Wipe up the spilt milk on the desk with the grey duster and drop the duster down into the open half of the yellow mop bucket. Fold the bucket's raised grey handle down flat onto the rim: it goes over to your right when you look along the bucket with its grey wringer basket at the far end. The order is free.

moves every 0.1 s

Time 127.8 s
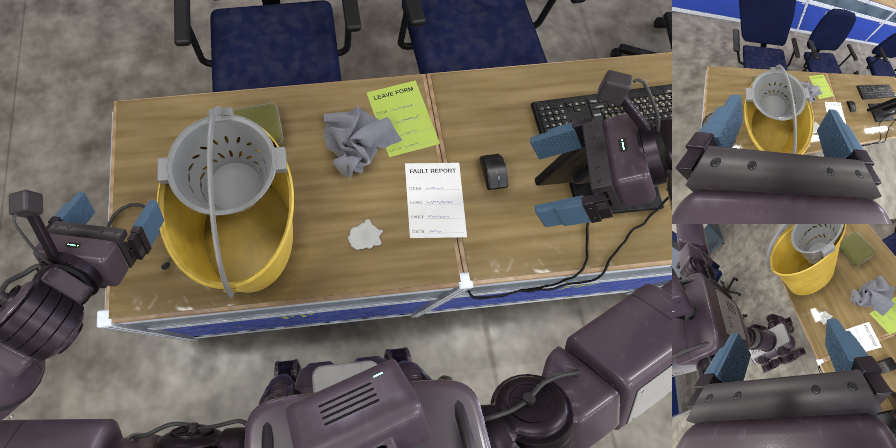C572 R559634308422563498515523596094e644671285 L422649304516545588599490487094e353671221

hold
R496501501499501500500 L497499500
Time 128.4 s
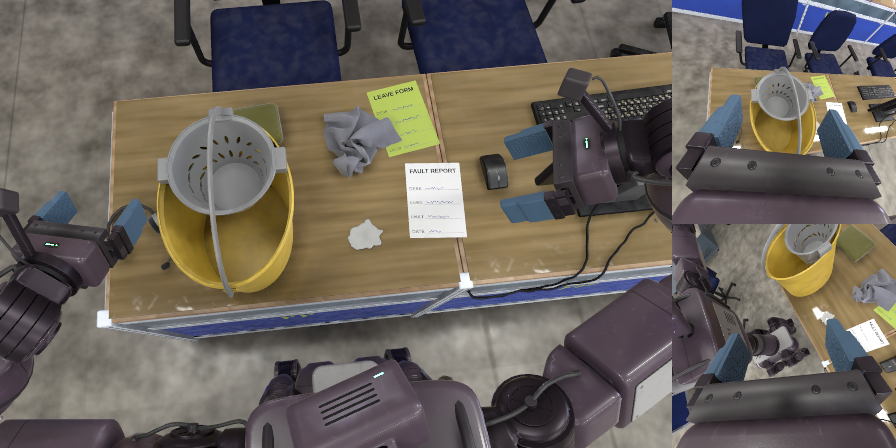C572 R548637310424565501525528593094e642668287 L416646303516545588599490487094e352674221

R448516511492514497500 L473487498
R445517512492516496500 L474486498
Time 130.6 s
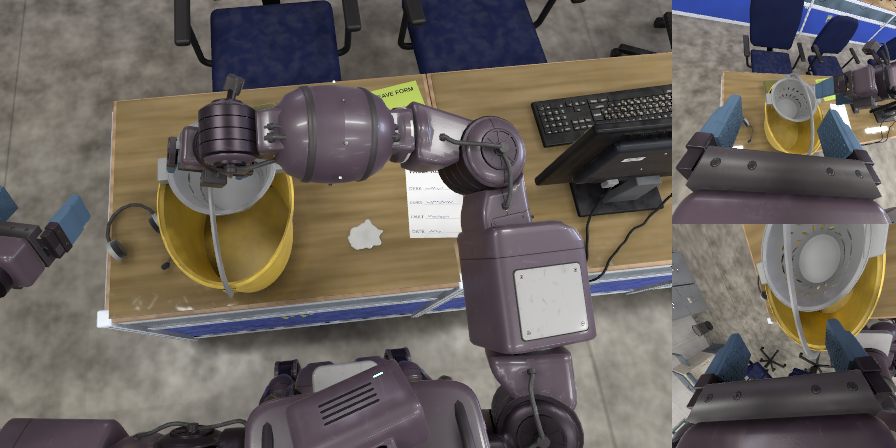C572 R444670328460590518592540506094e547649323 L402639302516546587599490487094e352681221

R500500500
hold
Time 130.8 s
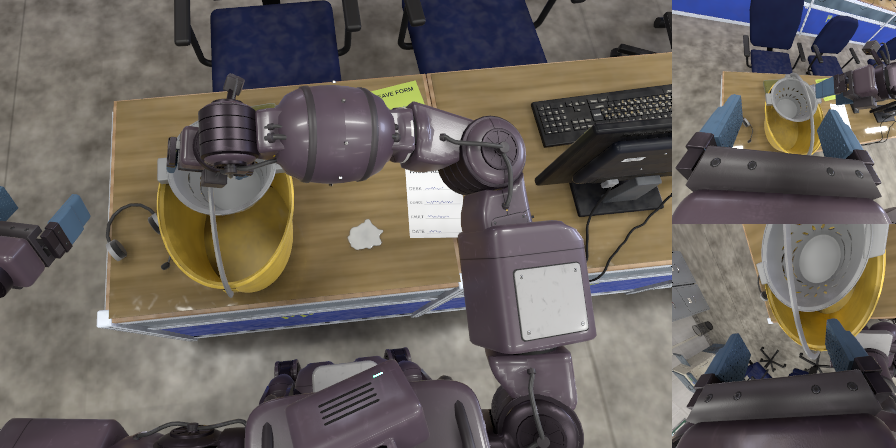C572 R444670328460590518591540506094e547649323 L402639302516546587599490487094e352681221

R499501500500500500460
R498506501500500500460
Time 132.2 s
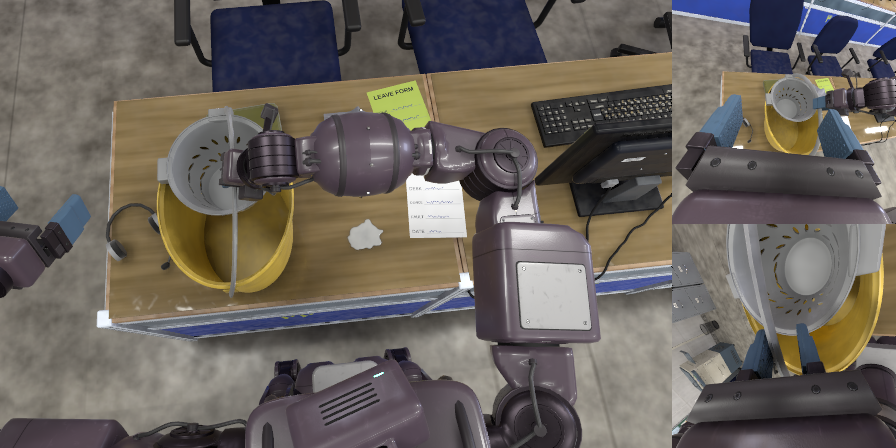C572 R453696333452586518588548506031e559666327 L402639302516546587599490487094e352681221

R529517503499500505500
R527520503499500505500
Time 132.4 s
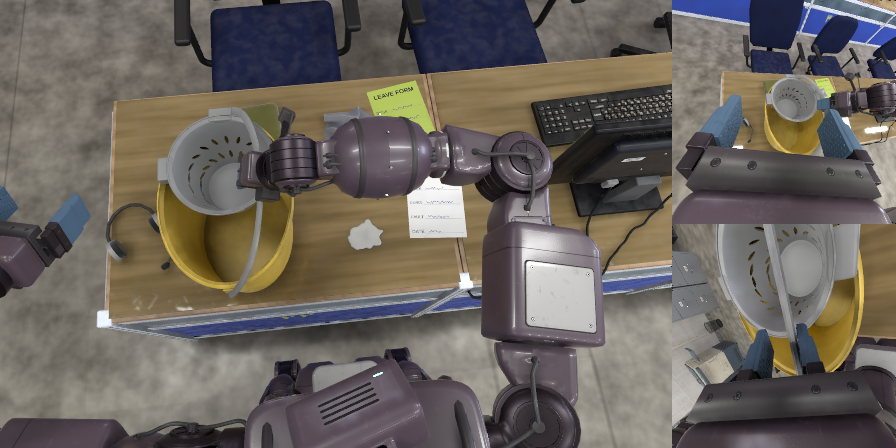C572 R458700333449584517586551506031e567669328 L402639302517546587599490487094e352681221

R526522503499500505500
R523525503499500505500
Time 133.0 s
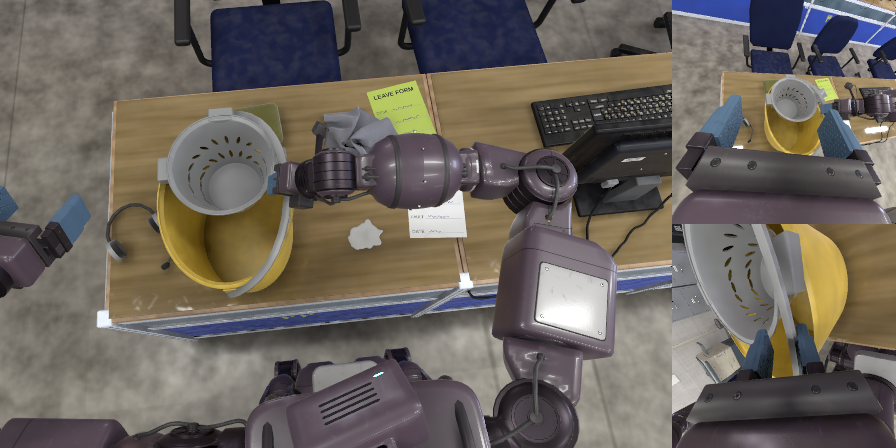C572 R469712335441579516581559506031e582681326 L402639302516546587599490487094e352681221

R502503500
hold
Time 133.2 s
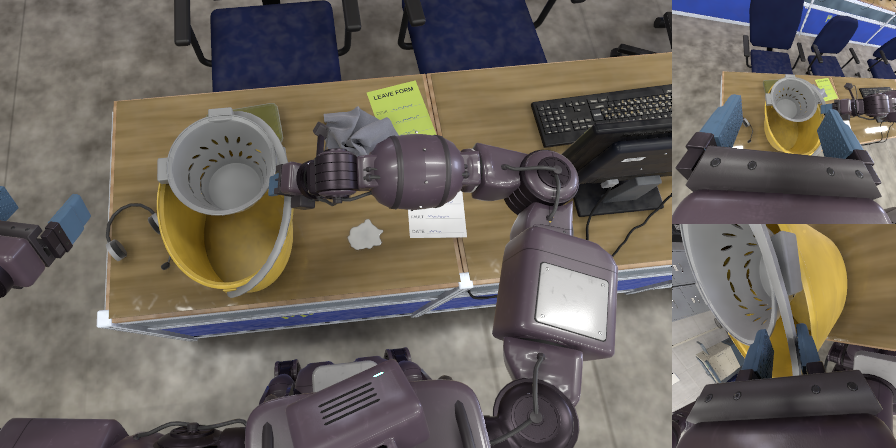C572 R469712335441579516581559506031e583682326 L402639302516546587599490487094e352681221

hold
R500499500500500500540
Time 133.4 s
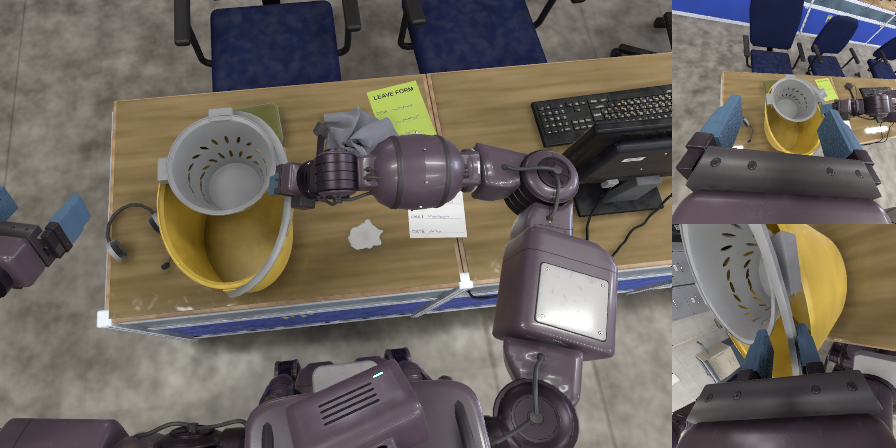C572 R469712335441579516581559506031e583682326 L402639302516546587599490487094e352681221

R501494499500500500540
R503488499500500500540
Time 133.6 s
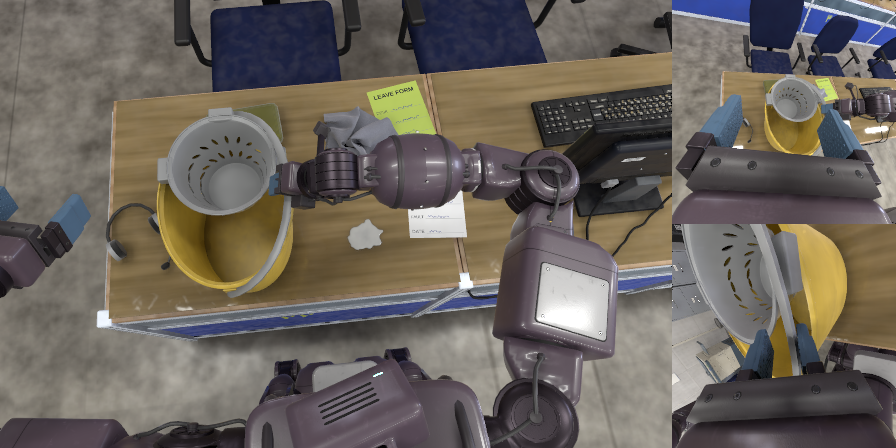C572 R469711334441579516581559506032e583681326 L402639302516546587599490487094e352681221

R506479498500500500540e505484500
R509474498500500500540
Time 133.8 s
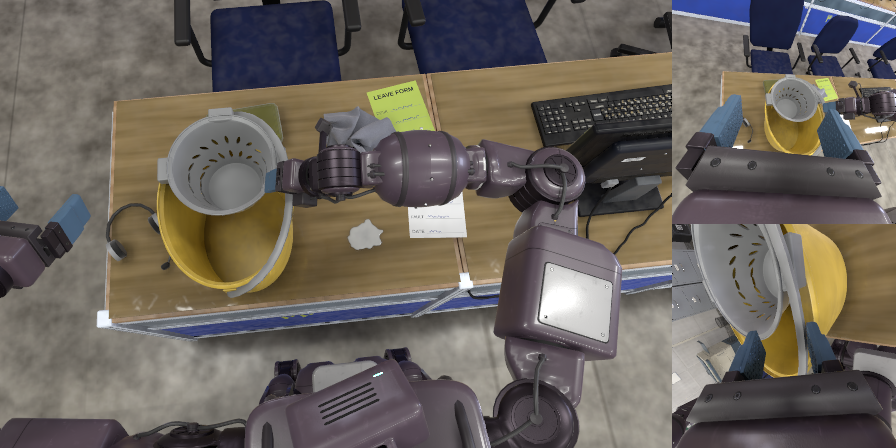C572 R471706334441579516581559506060e584679326 L402639302516546587599490487094e352681221

R512470499500500499540
R515474501501500498527
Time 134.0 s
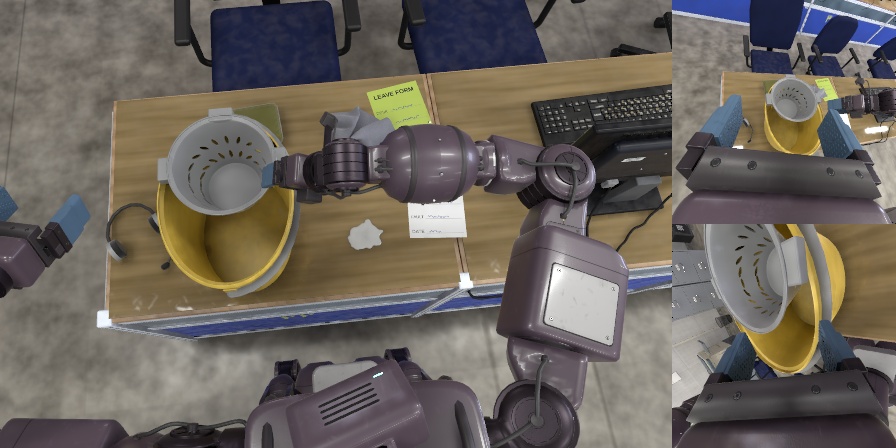C572 R473700334442579517581558506086e586675325 L402639302516546587599490487094e352681221

R519484508504500497500
R523498515506499495500
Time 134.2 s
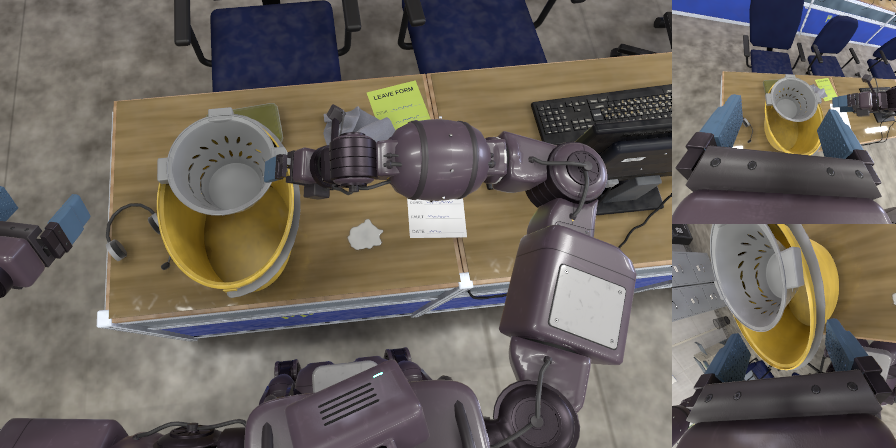C572 R477698336444580519582556508094e589672325 L402639302516546587599490487094e352681221

R527514524509499493500
R530526530511498492500
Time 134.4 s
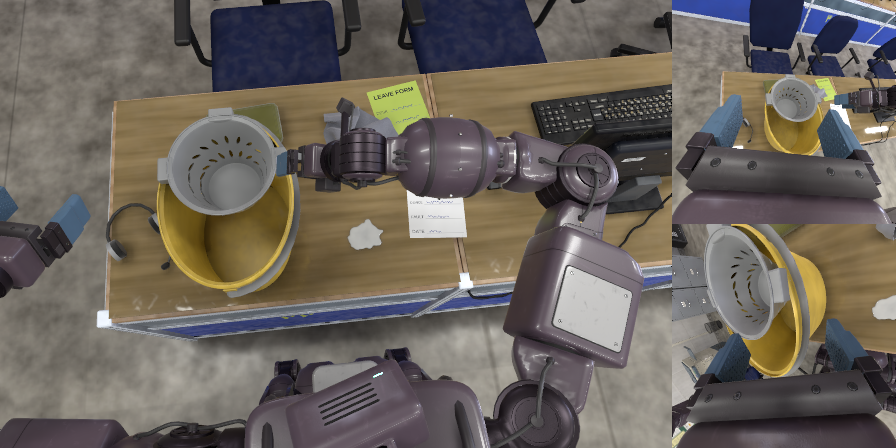C572 R483701341447582524585551513094e592671324 L402639302516546587599490487094e352681221

R531534532512498491500
R532534534512498491500e518506493
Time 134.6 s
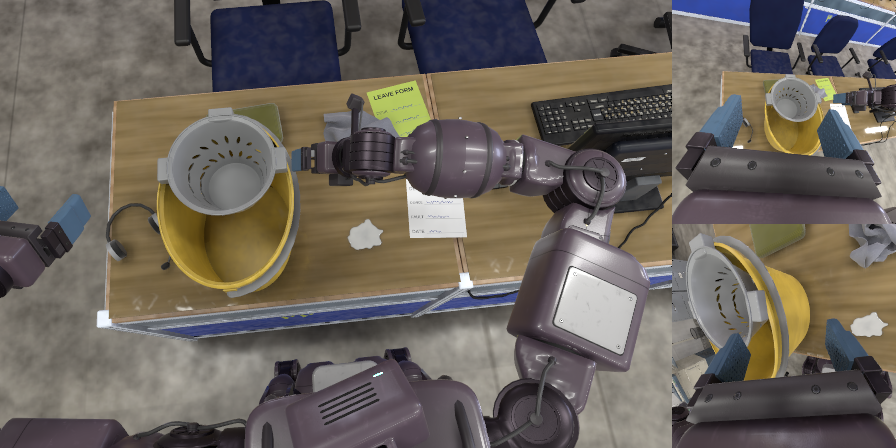C572 R489708347452583530588544518094e597673322 L402639302516546587599490487094e352681221

R530536533512499490500e515506494
R528536534512499491500e512508495
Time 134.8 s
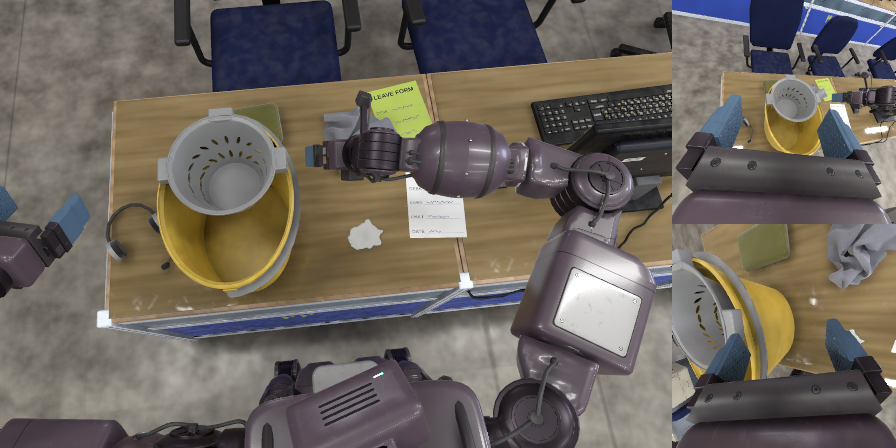C572 R495715354457583536590537522094e600674321 L402639302516546587599490487094e352681221

R526539534512498491500
R524539536512498491500
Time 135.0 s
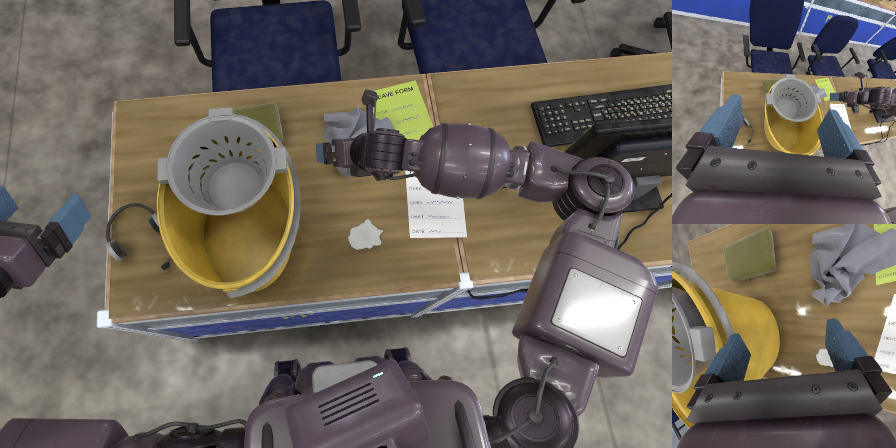C572 R501723361462582542592529527094e602677320 L402639302516546587599490487094e352681221

R521540535512499491500
R518540534511499491500
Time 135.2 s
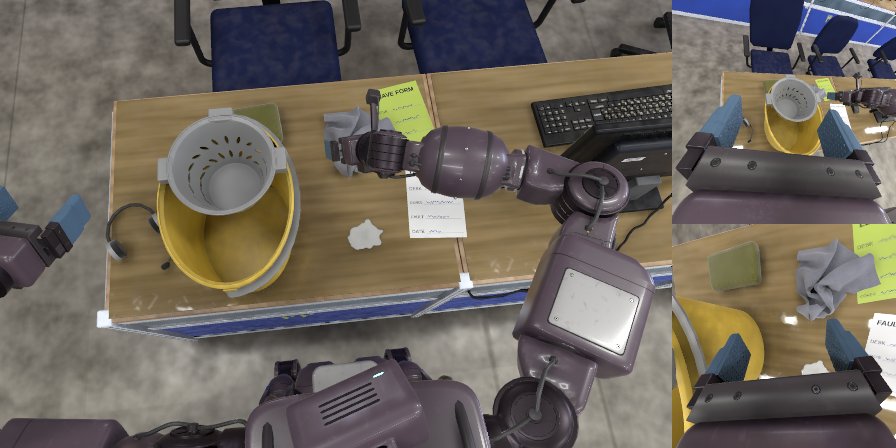C572 R505731368466580549593521530094e602680320 L402639302516546587599490487094e352681221

R517541534511499492500
R517541535511499492500e494517500
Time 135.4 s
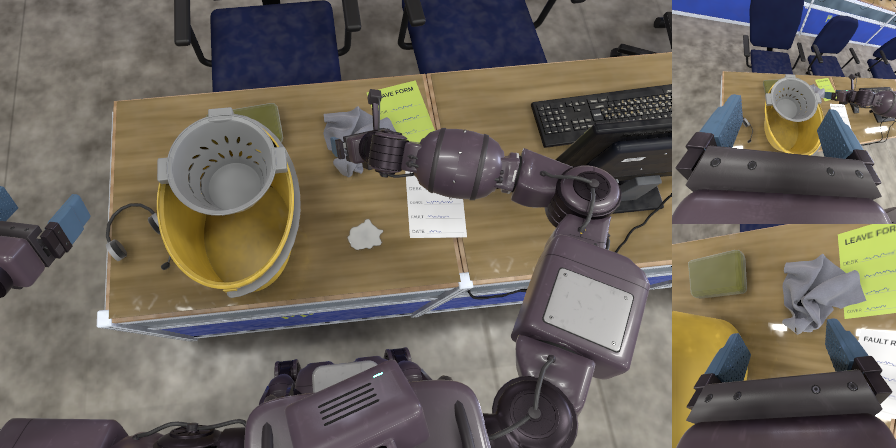C572 R508740375470578554594513532094e602685320 L402639302516546587599490487094e352681221

R516538532510498493500
R513532528509498493500
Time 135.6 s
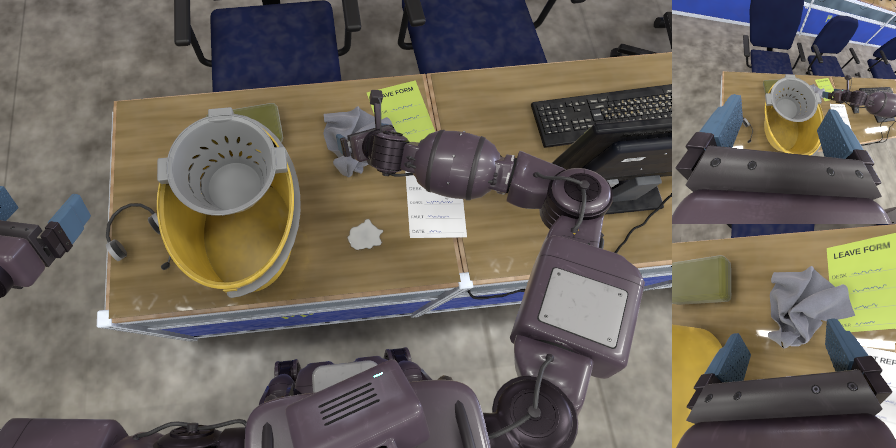C572 R511747382473576559594506534094e600688320 L402639302516546587599490487094e352681221

R509524520507499495500
R505515513505500497500
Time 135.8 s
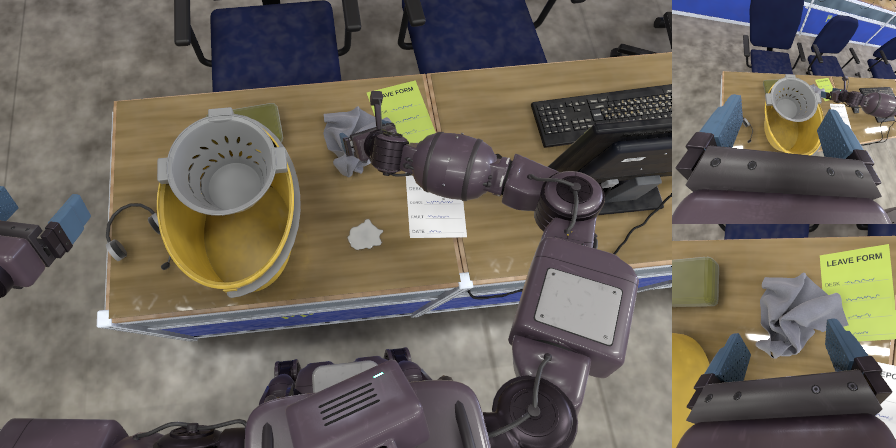C572 R513752386476574562594501535094e599691320 L402639302516546587599490487094e352681221

R503507506
hold
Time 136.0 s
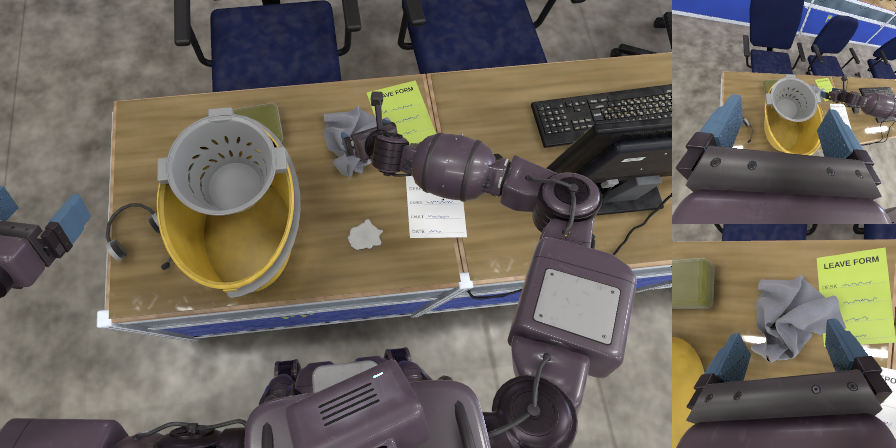C572 R514753386476574563594500535094e598692320 L402639302516546587599490487094e352681221

hold
hold
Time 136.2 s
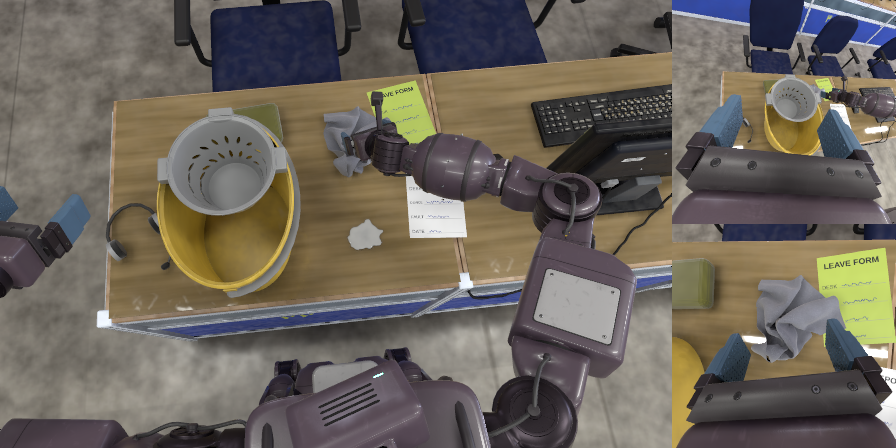C572 R514753386476574563594500535094e598692320 L402639302516546587599490487094e352681221

hold
R498504502
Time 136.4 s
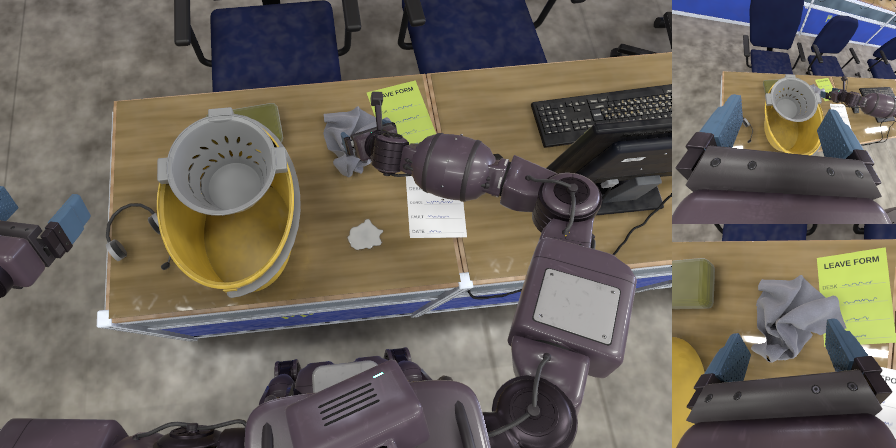C572 R514753386476574563594500535094e598692320 L402639302516546587599490487094e352681221

R496510504
R493520509499499500500
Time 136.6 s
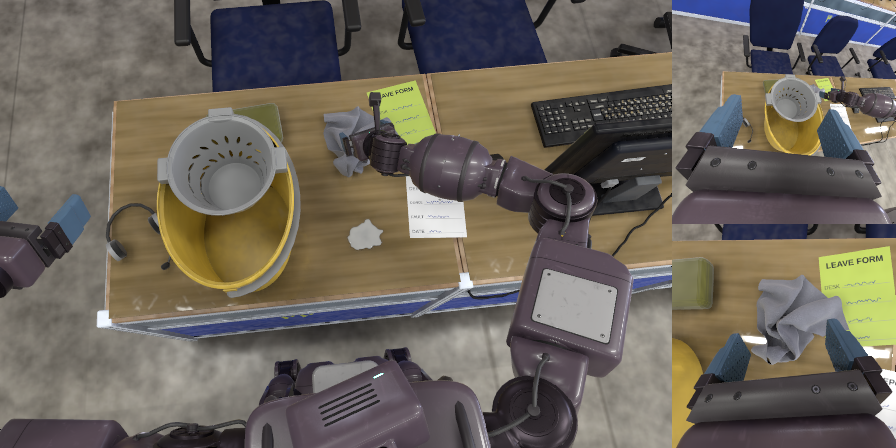C572 R512756387476574563594501535094e597693320 L402639302516546587599490487094e352681221

R491527513e481513504
R490533515
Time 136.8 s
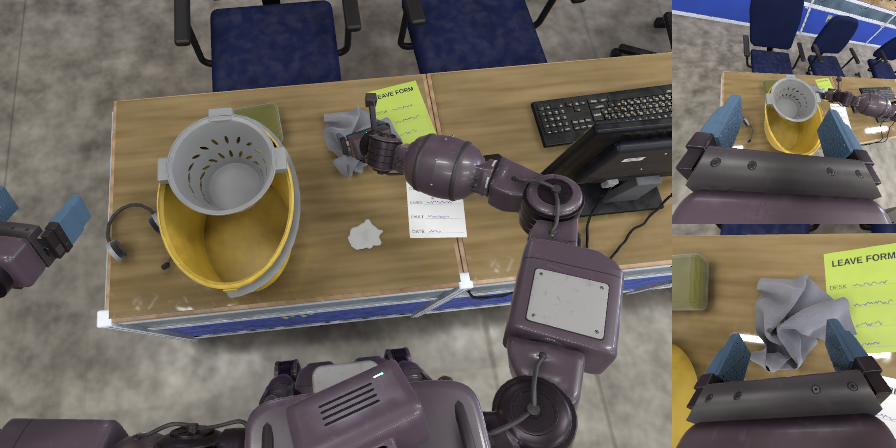C572 R511762390476574562593501535094e593696320 L402639302516546587599490487094e352681221

R490533514500499499500
R493531512
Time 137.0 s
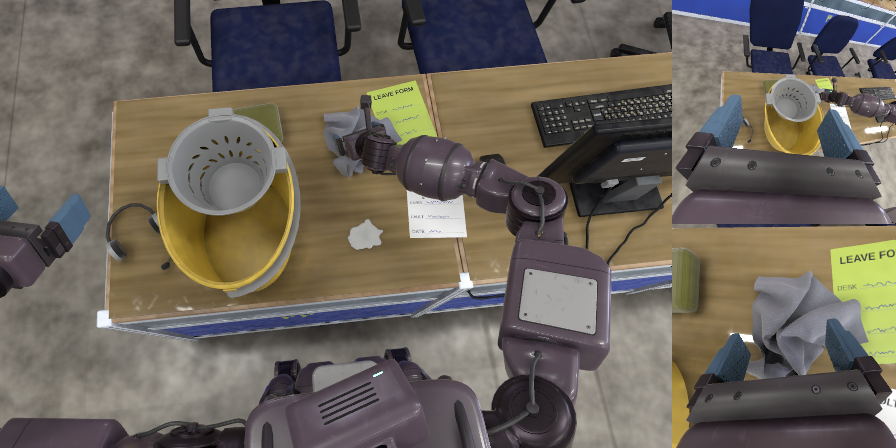C572 R509769393476575562593500536094e589700321 L402639302516546587599490487094e352681221

R495527509
R497525507
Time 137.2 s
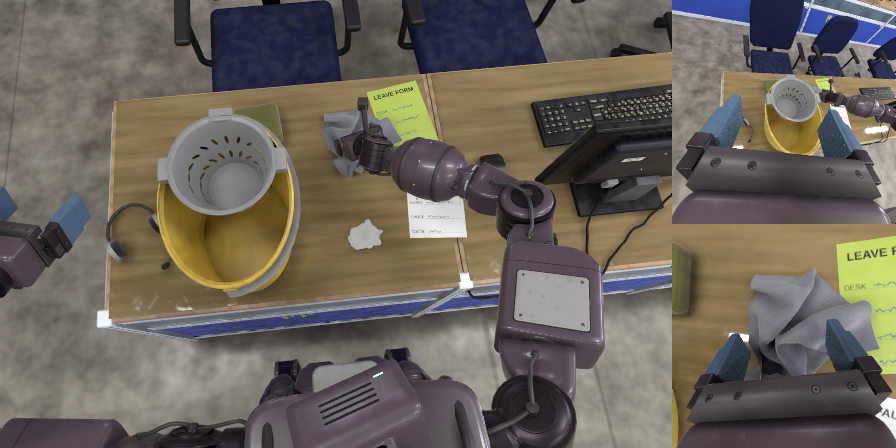C572 R508774395476575562593500536094e585704321 L402639302516546587599490487094e352681221

R498522505
R498517504
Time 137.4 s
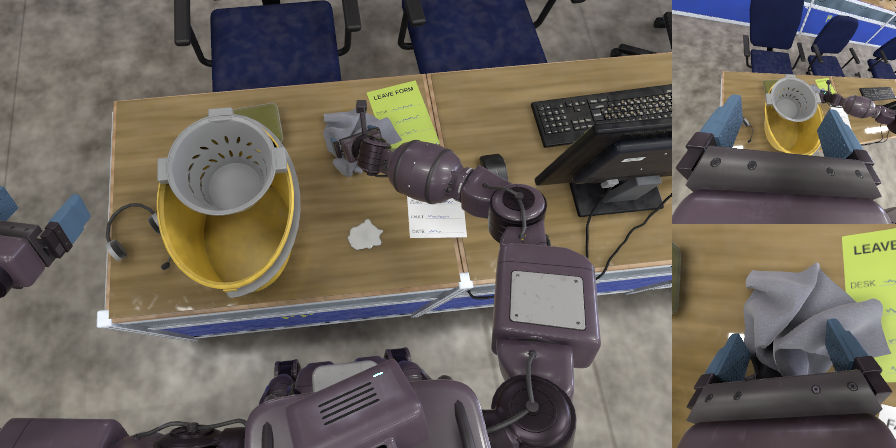C572 R507778396476575562593500536094e582707320 L402639302516546587599490487094e352681221

R499513502
R499507501
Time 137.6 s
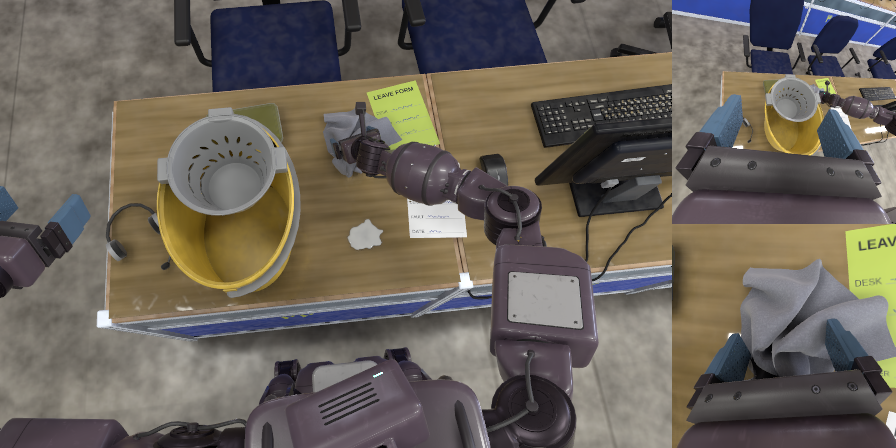C572 R507781396476574562593500536094e581708320 L402639302516546587599490487094e352681221

R500503500
hold
